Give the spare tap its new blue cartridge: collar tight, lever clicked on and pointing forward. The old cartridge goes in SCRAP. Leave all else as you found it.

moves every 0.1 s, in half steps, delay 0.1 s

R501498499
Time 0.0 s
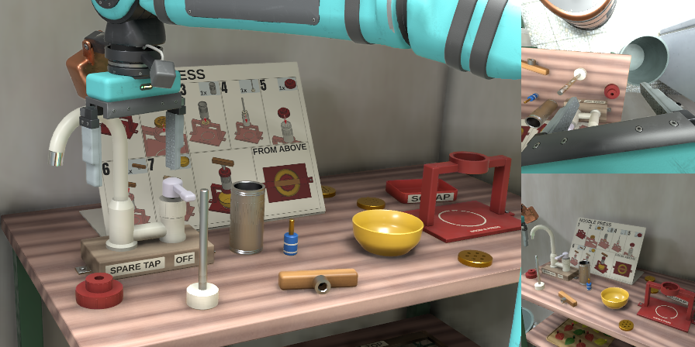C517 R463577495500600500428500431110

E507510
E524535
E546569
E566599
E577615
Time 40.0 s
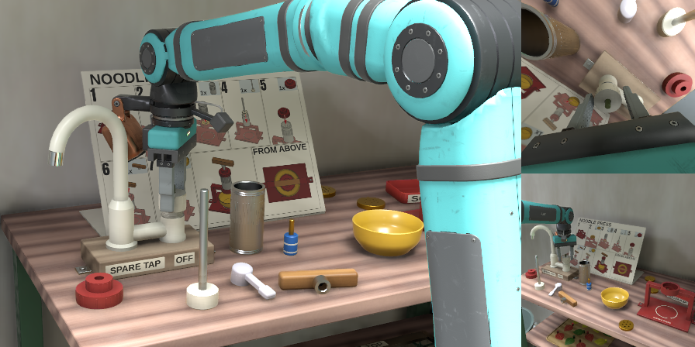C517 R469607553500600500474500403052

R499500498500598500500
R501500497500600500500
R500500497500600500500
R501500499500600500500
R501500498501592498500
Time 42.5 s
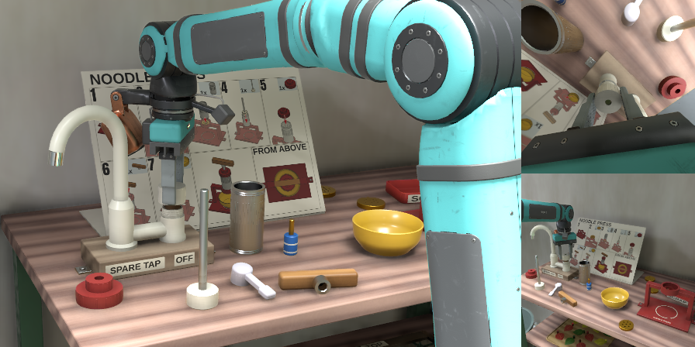C517 R469604553501600499488500401042

R502446500
R513436506500508502500
R528432517500516500500
R553442535500524500500
R576458552500528500500
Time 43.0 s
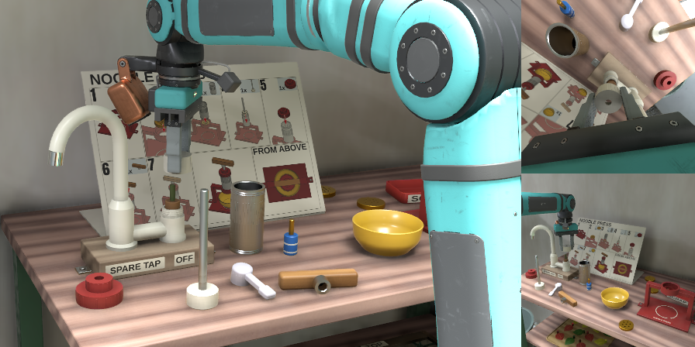C517 R472590555500600499481499402042

R593478564500532500500
R601492566502534499500
R603508565501534497500
R602518563501536497500
R602532559502536499500
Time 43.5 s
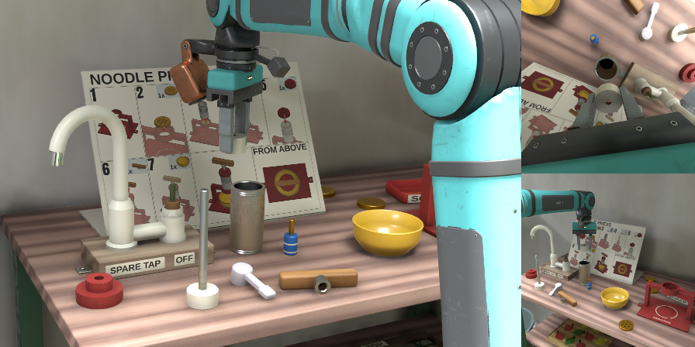C517 R495588571500600499456499410042

R598544552502538499500
R593560541502540499500
R584576532500540497500
R568592514502540499500
R552602500501540499500
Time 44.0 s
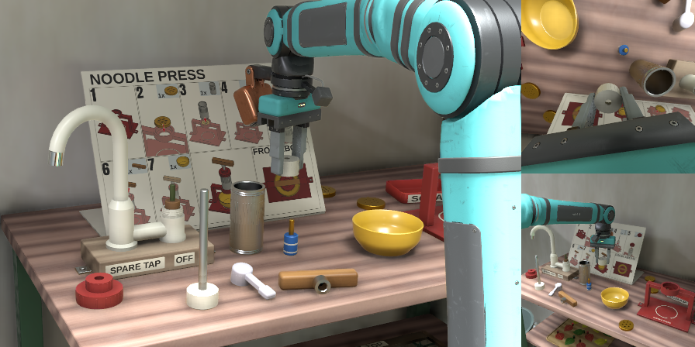C517 R517602582500600499429499429042

R534602488501540499500
R520594485500536500500
R508576489500528500500
R504556493500518500500
R500534496
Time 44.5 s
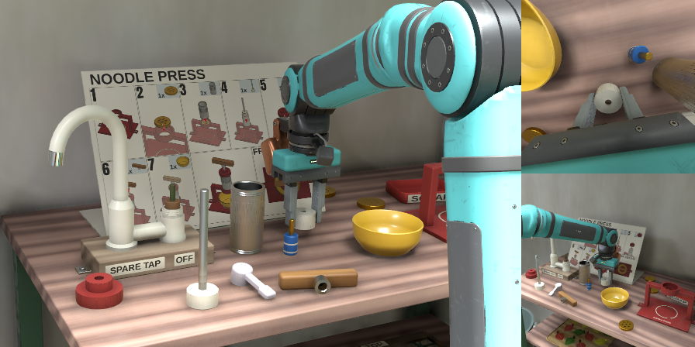C517 R523624580500600499412500452042

R499520497500504500500
R499508497
hold
hold
R501500498500500500522
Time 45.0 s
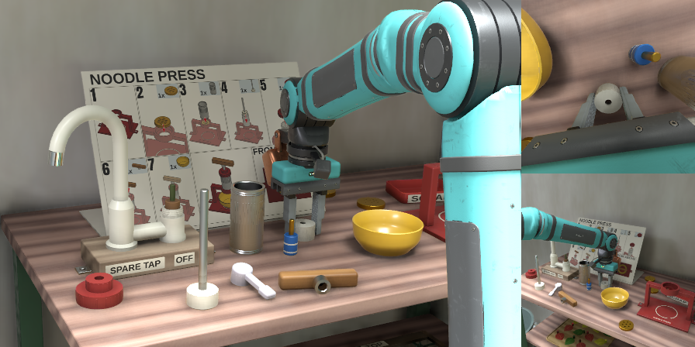C517 R523628580500600500411500455042

hold
hold
hold
R499492497
R499482497
R499470497
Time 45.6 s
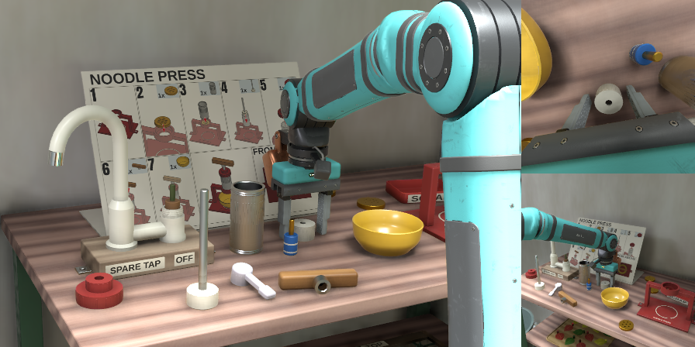C517 R523629580500600500411500455064

R499460497
R496448500500506500500
R487436507500516500500
R470426516500526500472
R449420525500532500500
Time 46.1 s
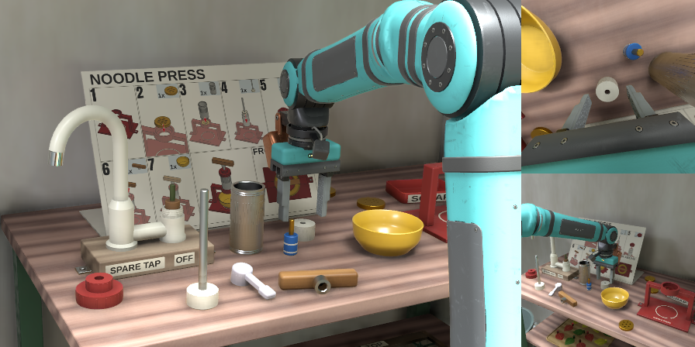C517 R522619581500600500409500459064

R427420521500536500500
R414424505500534500500
R408430482500532500500
R406440460500530500500
R407448443500528500500
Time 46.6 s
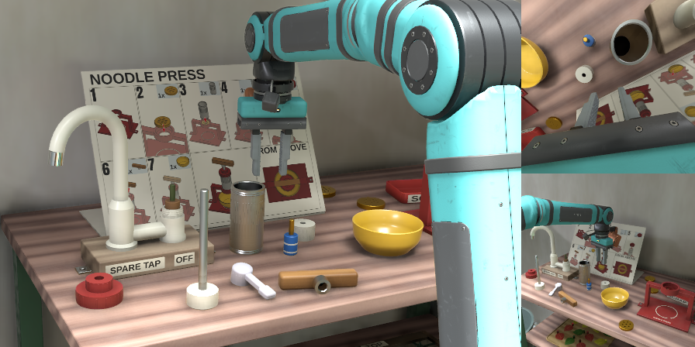C517 R506601584500600499401500485036

R410454431500524500500
R414464423500522500500
R415474419500520502500
R416488418500516502500
R419502416500514500500
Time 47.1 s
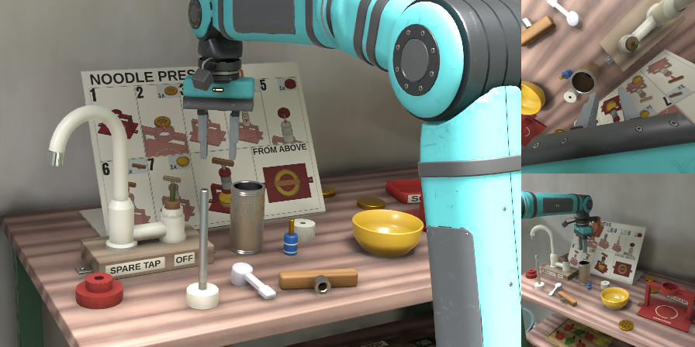C517 R484591568500600500400500506036

R432520427500510500500
R452536447500508500500
R474548469
R488548485
R497540496
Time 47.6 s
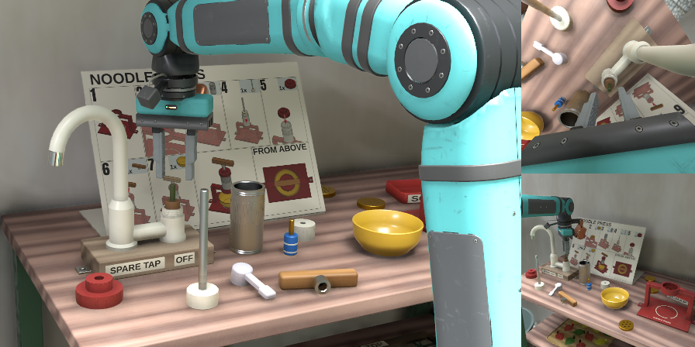C517 R470597553501600500401501514036

R502528498
R502516498500500502500
hold
hold
hold
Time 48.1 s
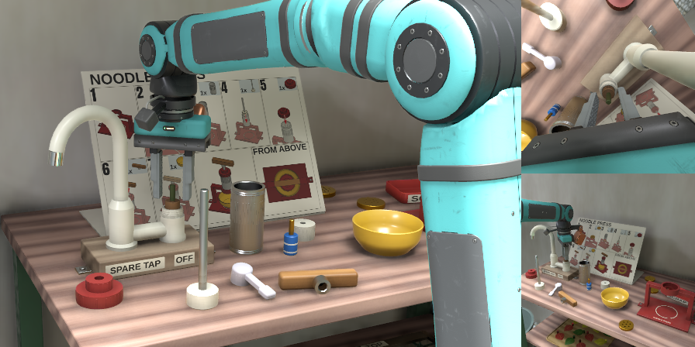C517 R469604553500600500401500514036

R500498500500500500464
hold
hold
hold
hold
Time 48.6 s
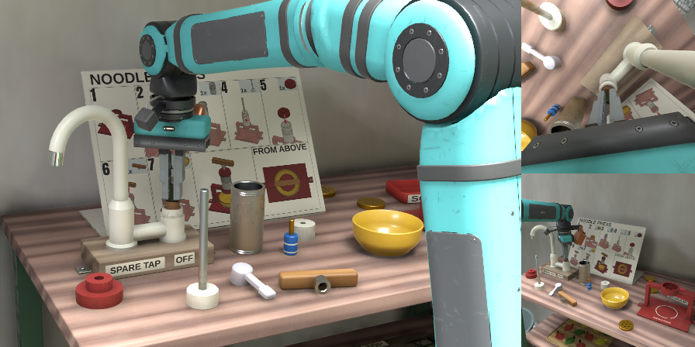C517 R469604553500600500401500514007

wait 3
R502490498
R502482498
R502470498
R502456498
R502442498
R504434499
R513412508
R529418522
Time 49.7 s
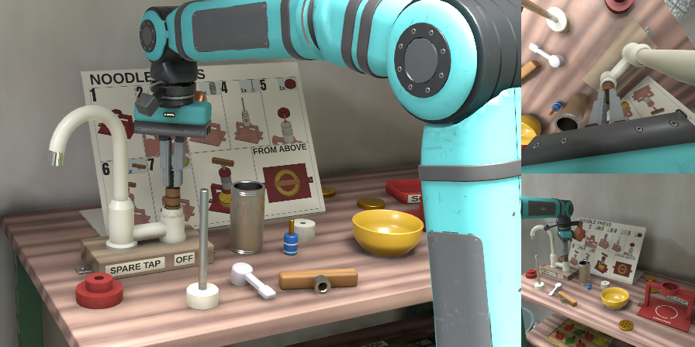C517 R469597553500600500401500514007

R553456545
R575478562
R591486574500502500500
R596486577
R598494575500502498500
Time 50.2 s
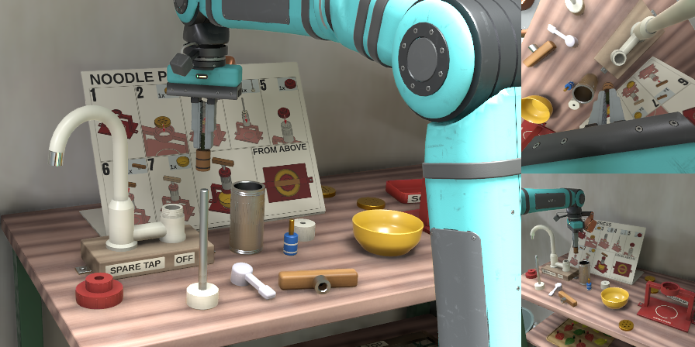C517 R483585564499600500401499514007

R598500574
R598504574502502498500
R598508574
R598510572
R598512571
